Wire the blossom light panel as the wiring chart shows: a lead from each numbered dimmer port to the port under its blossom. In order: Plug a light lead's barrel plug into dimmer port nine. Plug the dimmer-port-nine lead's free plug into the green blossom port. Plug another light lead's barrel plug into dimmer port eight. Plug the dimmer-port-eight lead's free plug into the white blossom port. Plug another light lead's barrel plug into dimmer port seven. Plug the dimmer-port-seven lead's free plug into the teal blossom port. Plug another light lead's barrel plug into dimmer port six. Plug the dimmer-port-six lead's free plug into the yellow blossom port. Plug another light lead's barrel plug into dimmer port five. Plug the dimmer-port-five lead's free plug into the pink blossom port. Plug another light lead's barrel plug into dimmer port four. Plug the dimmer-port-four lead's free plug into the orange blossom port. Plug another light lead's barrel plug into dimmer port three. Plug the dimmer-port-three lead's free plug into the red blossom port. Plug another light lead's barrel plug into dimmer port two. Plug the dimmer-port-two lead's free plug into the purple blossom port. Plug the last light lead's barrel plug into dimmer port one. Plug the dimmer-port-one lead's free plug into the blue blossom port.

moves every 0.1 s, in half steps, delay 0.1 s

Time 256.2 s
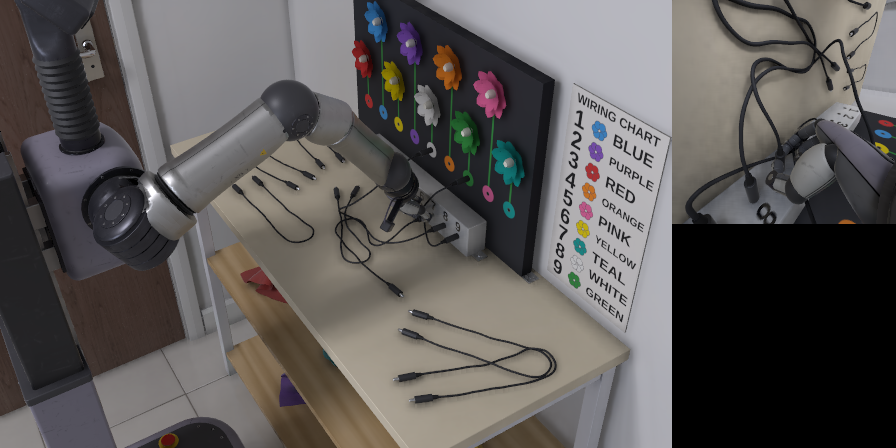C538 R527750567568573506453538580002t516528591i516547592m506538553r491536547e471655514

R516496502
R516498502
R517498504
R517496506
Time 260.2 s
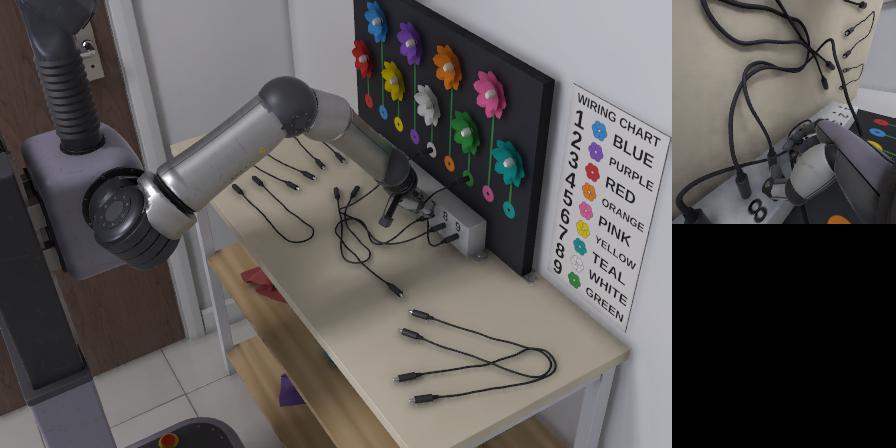C538 R525747568569572506454537581014t514521591i514558591m506537562r492534555e469652513

R429458465e491442435
R416450447
R421440436502508502500
R434430432506524503500
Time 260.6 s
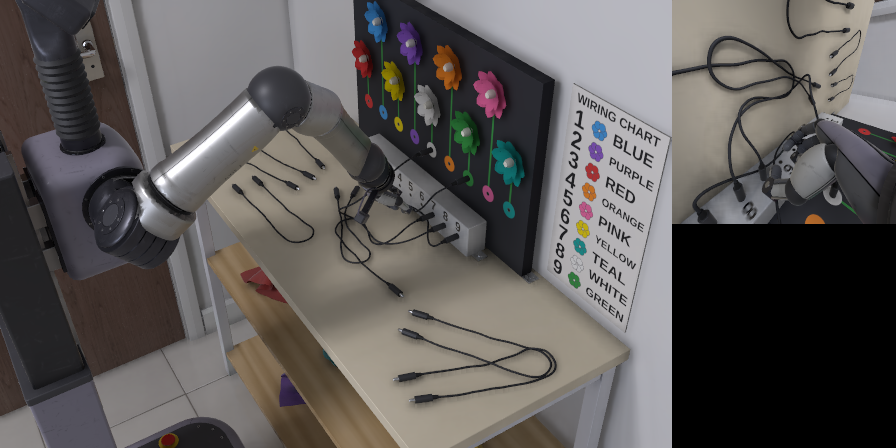C538 R513738560569572506455537581014t514521591i514558591m506537562r492534555e468641499

R459426435511542505500
R482428440517558506500e471460415
R498442442521568507500e486484413
R506464443523576505500
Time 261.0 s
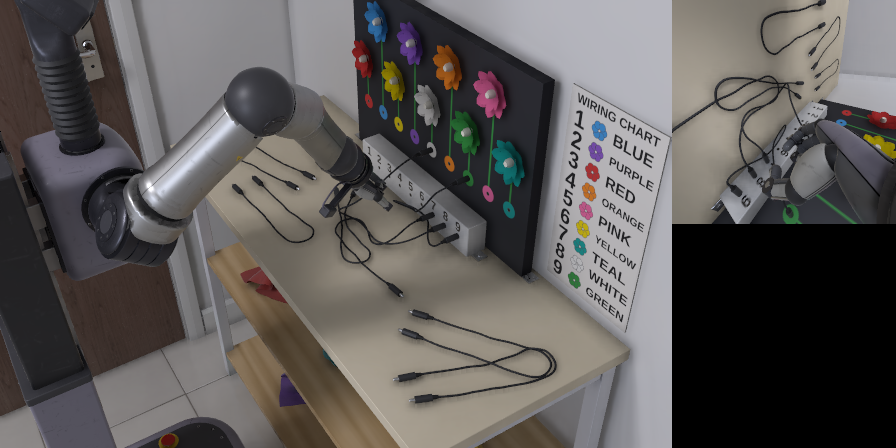C538 R508726548567574492481528594014t514521591i514558591m506537562r492534555e464634482

R508482440524578501500
R508494438524580499500
R506500441524578495500
R506508443523578491500
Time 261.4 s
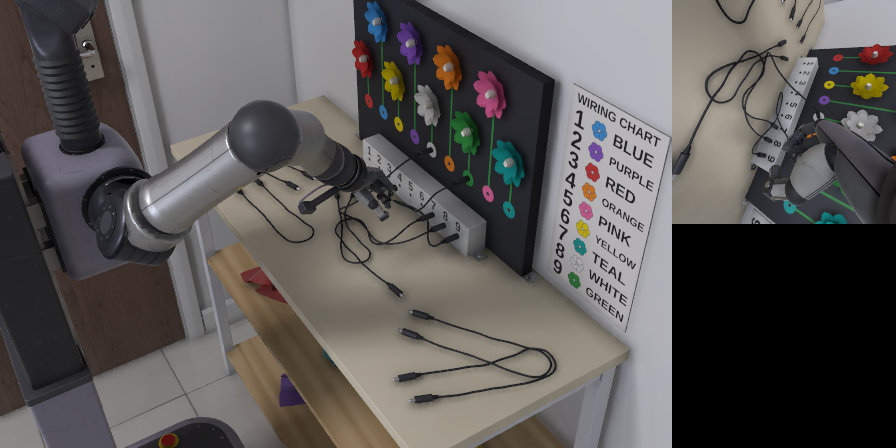C538 R509725537558577473527513595014t514521591i514558591m506537562r492534555e467640469

R505524445521574489500
R505546449518570487500
R504562455515560488500
R503570465511548488500
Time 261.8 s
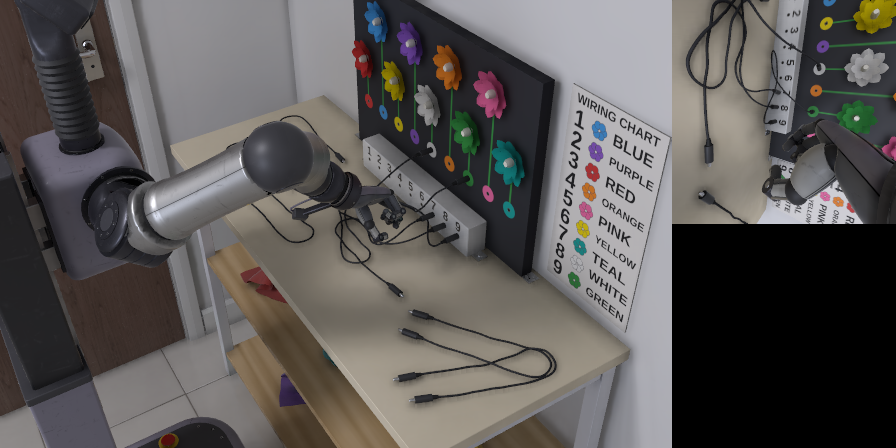C538 R510731527548578460564500577014t514521591i514558591m506537562r492534555e472647469

R501570478507532493500
R500568488503518496500
R499560494502508498500
R498550498
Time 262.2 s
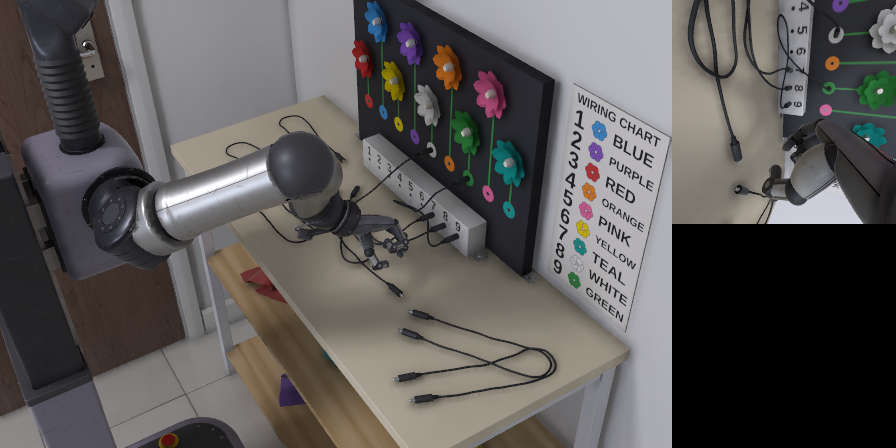C538 R510743524544578455575495566014t514521591i514558591m506537562r492534555e477655476

R498534500
hold
hold
hold
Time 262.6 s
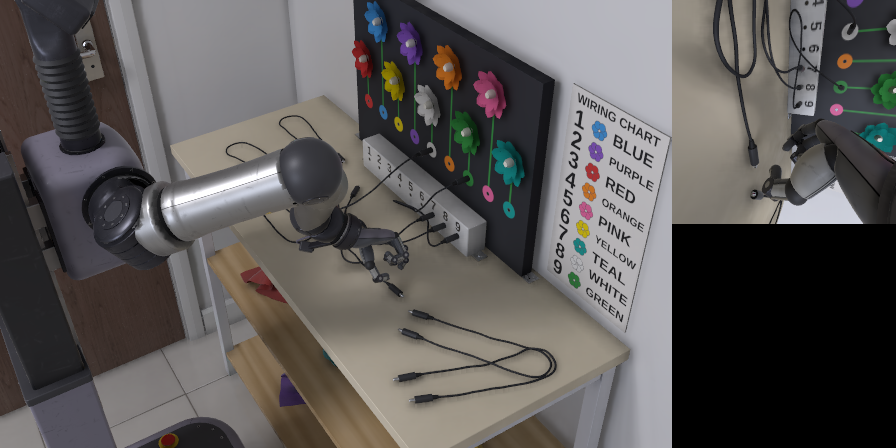C538 R510748524544578455575495566014t514521591i514558591m506537562r492534555e479658477

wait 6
R498514500500510500500
R500530500500520498500
R500540500500520498500
R500540502
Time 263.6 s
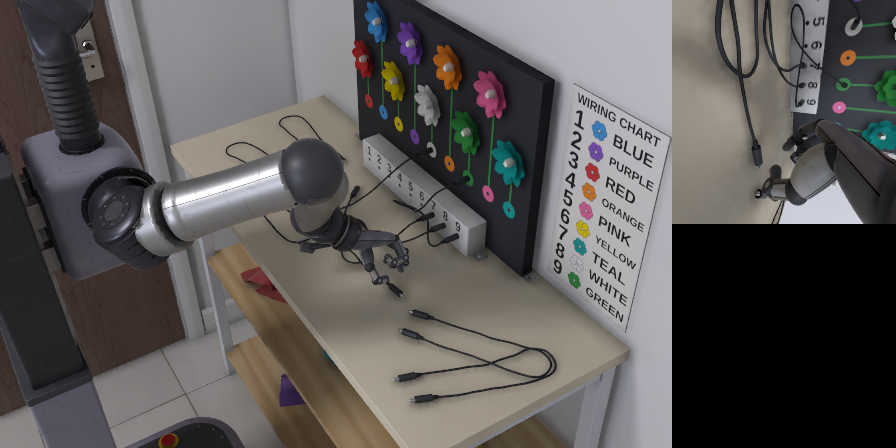C538 R511751523541577452579495560014t514521591i514558591m506537562r492534555e480661481

R498532500
R496524501
R496518501
R498512500
